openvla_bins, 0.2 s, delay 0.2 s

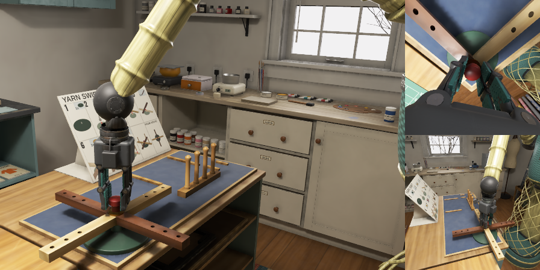R -202 149 925, -4 96 28, 100 5 -3, 31. Base. Camera 525, 4 -96 -28

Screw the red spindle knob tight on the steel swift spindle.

129 128 128 128 128 127 97 128 128 128
